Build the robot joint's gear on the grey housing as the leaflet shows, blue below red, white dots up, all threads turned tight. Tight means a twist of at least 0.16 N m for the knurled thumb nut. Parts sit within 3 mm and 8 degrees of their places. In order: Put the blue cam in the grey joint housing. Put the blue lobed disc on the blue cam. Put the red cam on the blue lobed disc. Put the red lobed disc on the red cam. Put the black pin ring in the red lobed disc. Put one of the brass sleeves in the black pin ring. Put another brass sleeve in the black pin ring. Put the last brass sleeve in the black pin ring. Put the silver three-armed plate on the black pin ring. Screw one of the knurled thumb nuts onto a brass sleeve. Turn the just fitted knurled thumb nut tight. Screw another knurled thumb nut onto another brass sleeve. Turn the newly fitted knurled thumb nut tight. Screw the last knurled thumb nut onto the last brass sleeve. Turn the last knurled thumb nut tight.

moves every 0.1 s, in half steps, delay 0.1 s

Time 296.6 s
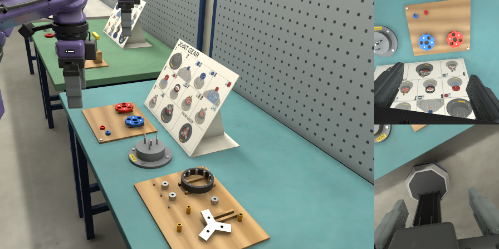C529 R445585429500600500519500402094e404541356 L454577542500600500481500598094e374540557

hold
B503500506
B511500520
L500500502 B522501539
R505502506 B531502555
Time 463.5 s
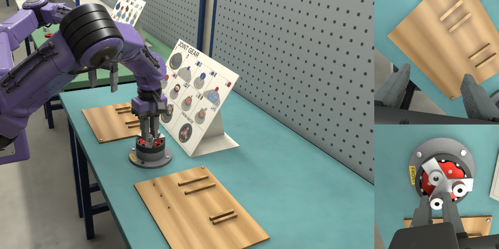C529 R479641481500600500587500549020e460545410 L433629541500600500592500461076e365575590

R502502500500624500500
R500502500500576500500
hold
hold
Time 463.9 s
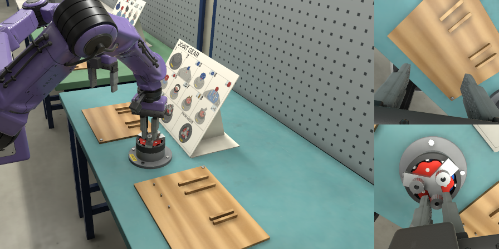C529 R479641481500600500598500480020e457541413 L433629541500600500592500461076e365575590

hold
hold
hold
R500502500500450500510
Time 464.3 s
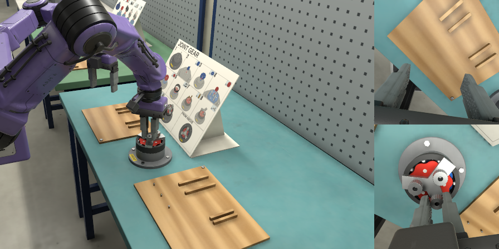C529 R479641481500600500597500474020e456541413 L433629541500600500592500461076e365575590

R502500500500400500505
R502498500500354500500
R502498500500336500500
R500500500500328500500
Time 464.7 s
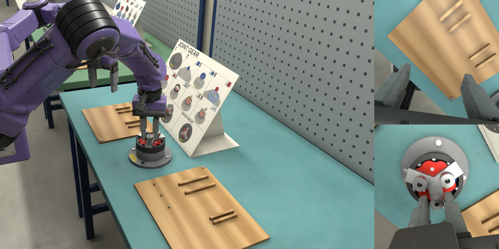C529 R479641481500600500599500510025e458543411 L433629541500600500592500461076e365576590

R500500500500328500500e517520485
R500500500500326500500
R500498500500326498500
R500500500500326498500
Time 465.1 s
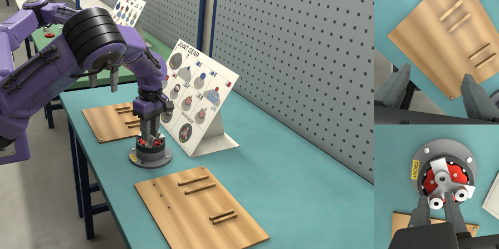C529 R479641481500600500564500577025e461547409 L433629541500600500592500461076e365575590

R500500500500326500500
R500500500500326500500
R500500500500326500500
R500500500500326500500e507512493
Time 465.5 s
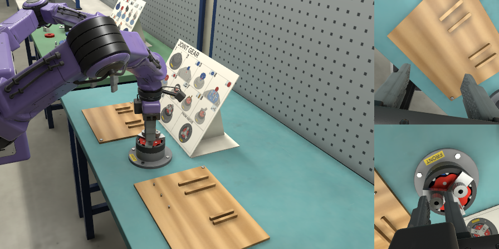C529 R480641481500600500480500598025e464550407 L433629541500600500592500461076e365575590

R498500500500326500500
R500500500500326500500
R500500500500326500500
R500500500500326500500
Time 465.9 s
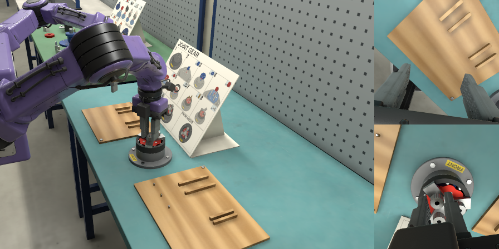C529 R479641481500600500406500535025e465552405 L433629541500600500592500461076e365576590

R500500500500326500500
R500500500500326500500
R500500500500326500500e504506496
R500500500500326500500
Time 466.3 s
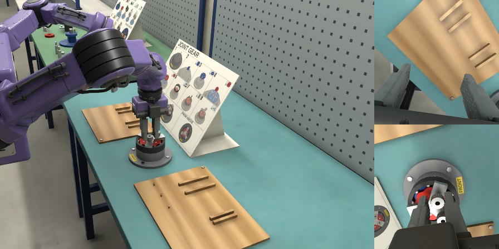C529 R479641481500600500409500459025e466554404 L433629541500600500592500461076e365576590

R500500500500326500500
R500500500500326500500
R500500500500326500500
R500500500500326500500
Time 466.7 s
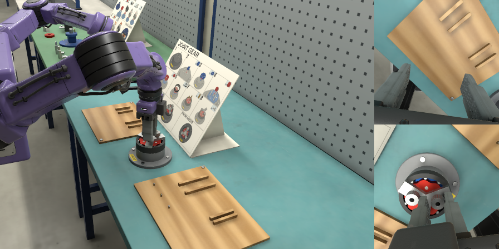C529 R479641481500600500487500401025e467555404 L433629541500600500592500461076e365575590

R500500500500342500487
R500500500500424500500
R500500500498522500500e496492504
R500500500498606500500
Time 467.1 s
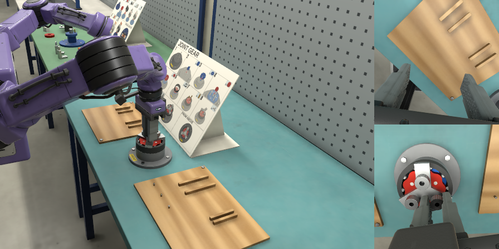C529 R479641481500600500562500422020e468556403 L433629541500600500592500461076e365576590

R500500500500650500500
R500500500500666500500
R500500500500672500500
R500500500500674500500
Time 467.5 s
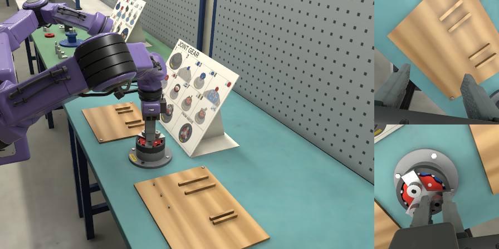C529 R480641481500600500507500400020e467555404 L433629541500600500592500461076e365576590

R500500502500674500500e494488505
R500500502500674500500
R500500502500674500500
R500500502500674500500
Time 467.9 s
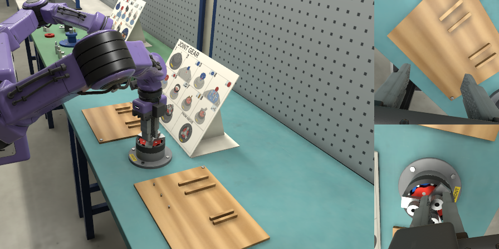C529 R479641480500600500426500432020e466554404 L433629541500600500592500461076e365576590

R500500504500674500500
R500500504500674500500
R502500504500674500500e491486509
R502500504500674500500
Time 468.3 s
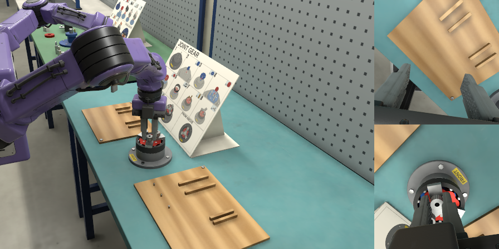C529 R479641480500600500400500504020e465553405 L433629541500600500592500461076e365576590

R502500504500674498500
R504500504500674498500
R504500502500674498500
R504500502500674498500e485480511
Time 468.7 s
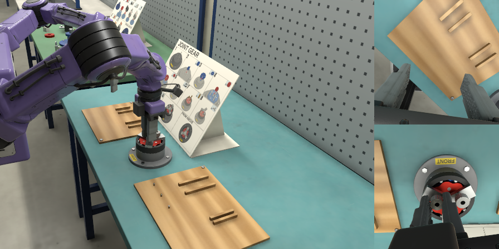C529 R479641481499600500450500587020e464550406 L433629541500600500592500461076e365576590

R504498502500676498500
R504498502500676498500
R504498500500676498500
R504498500500674500500e480474518
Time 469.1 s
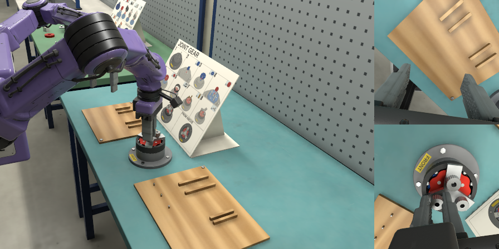C529 R479641481500600500526500596020e462548408 L433629541500600500592500461076e365576590

R504498500500674500500
R502498500500674500500
R502498500500666500500
R502498500500624500500
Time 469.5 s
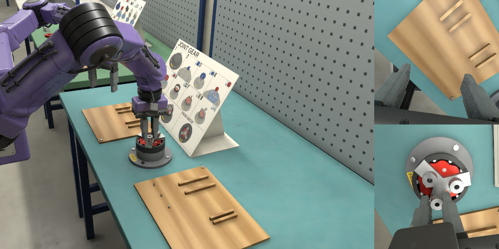C529 R479641481500600500596500529020e459544411 L433629541500600500592500461076e365576590

R502498500500576500500
hold
hold
hold
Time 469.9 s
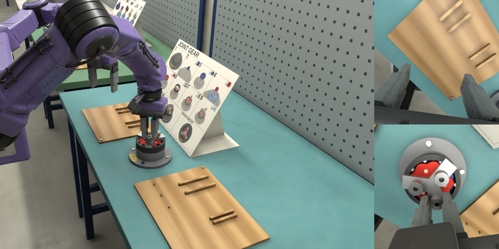C529 R479641481500600500597500477020e457542412 L433629541500600500592500461076e365576590

hold
R500498498500450500510
R500498498500400500505
R500500498498356500500
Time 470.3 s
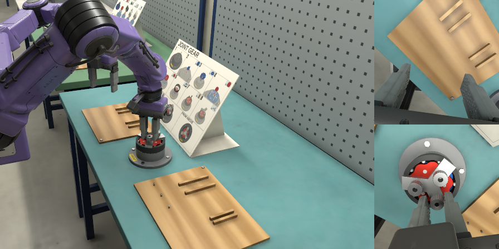C529 R480641481500600501597500477030e457542412 L433629541500600500592500461076e365576590

R500502500498336500500
R500502500500330500500e517520485
R500500502500326500500
R500500500500326500500
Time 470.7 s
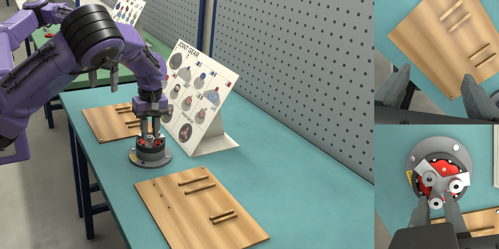C529 R479641481500600500586500551025e461546410 L433629541500600500592500461076e365576590

R500500500500326500500
R500500498500326500500
R500500500500326500500
R500500500500326500500
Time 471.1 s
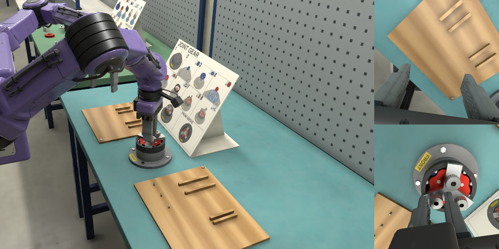C529 R479641481500600500514500599025e463549408 L433629541500600500592500461076e365576590

R498500500500326500500e509512491
R500500500500326500500
R500500500500326500500
R500500500500326500500
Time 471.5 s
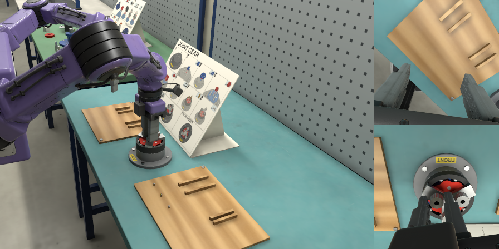C529 R479641481500600500431500572025e465551406 L433629541500600500592500461076e365575590

R500500500500326500500
R500500498500326500500
R500500500500326502500
R500500500500326500500e502506496
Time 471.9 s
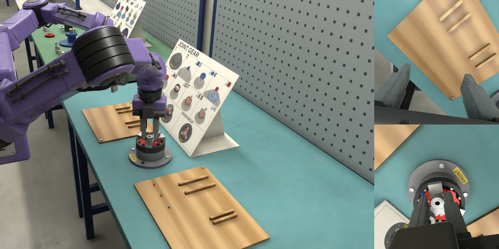C529 R479641481500600500400500491025e466553405 L433629541500600500592500461076e365575590

R500500500500326500500
R500500500500326500500
R500498500500326500500
R500498500500326500500
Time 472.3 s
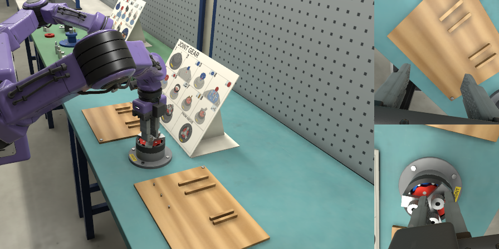C529 R479641481500600500445500417025e466554404 L433629541500600500592500461076e365576590

R500500500500326500500
R500500500498326500500
R500500500498342500487
R500500500498424500500
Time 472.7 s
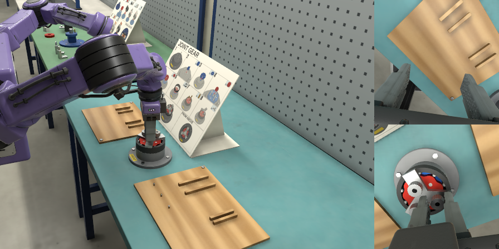C529 R480641481500600500520500402025e467556403 L433629541500600500592500461076e365576590

R500500500500522500500e498496502
R500500500500606500500
R500500500500650500500
R500500500500666500500
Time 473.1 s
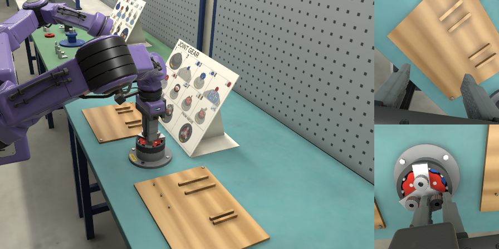C529 R480641481500600500547500412020e467556403 L433629541500600500592500461076e365576590

R500500500500672500500
R500500500500674500500e494490505
R500500502500674500500
R500500502500674500500
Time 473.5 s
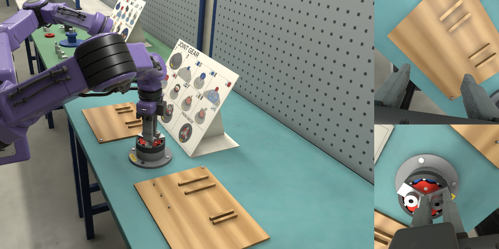C529 R480641481500600500474500404020e467555404 L433629541500600500592500461076e365576590

R500500502500674500500
R500500502500674500500
R500500502500674500500e494486505
R500500504500674500500
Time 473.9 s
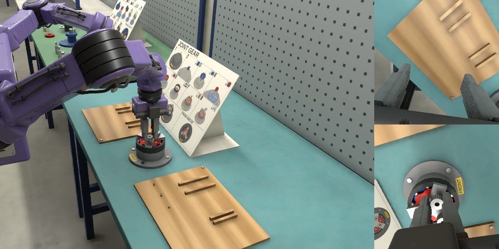C529 R479641480500600500404500471020e466554404 L433629541500600500592500461076e365576590

R502500504500674500500
R502500504500674500500
R502500504500674498500
R502500502500674498500e487484509
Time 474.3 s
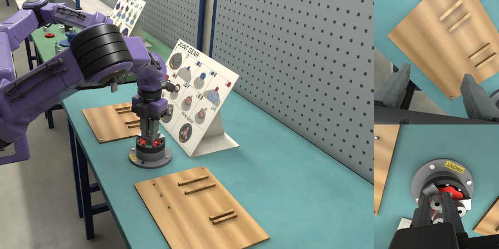C529 R479641480499600500418500557020e465552406 L433629541500600500592500461076e365575590

R504500502500674498500
R504500502500674498500
R504500502500676498500
R504500502500676500500e485478515
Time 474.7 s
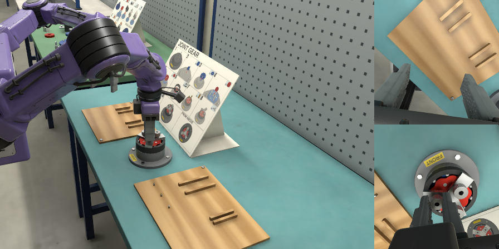C529 R479641481499600500493500600020e463550407 L433629541500600500592500461076e365576590

R504500500500674500500
R504500500500674500500
R504500500500674500500
R502500500498674500500
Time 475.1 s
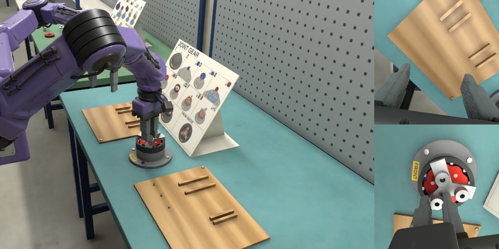C529 R479641481500600501574500567020e461547409 L433629541500600500592500461076e365576590

R502500500498666500500
R502500500498624500500
R502500500500576500500
hold
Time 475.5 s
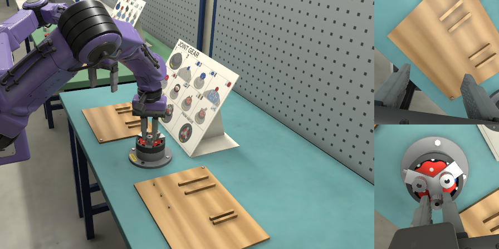C529 R479641481500600500599500489020e459544411 L433629541500600500592500461076e365576590

hold
hold
hold
hold
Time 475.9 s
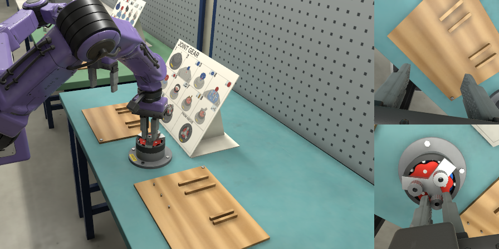C529 R479641481500600500597500474020e458543412 L433629541500600500592500461076e365576590

R500500500500450500510e502502498
R500500500500400500505
R500500498500356500500
R500500498500336500500
R500500498500330500500
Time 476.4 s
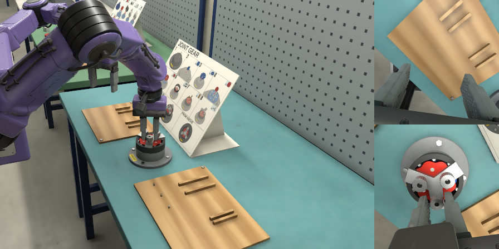C529 R479641481500600500600500500025e459544411 L433629541500600500592500461076e365576590

R500500500500328500500
R500500500500326500500
R500500500500326500500e511516489
R500500500500326498500
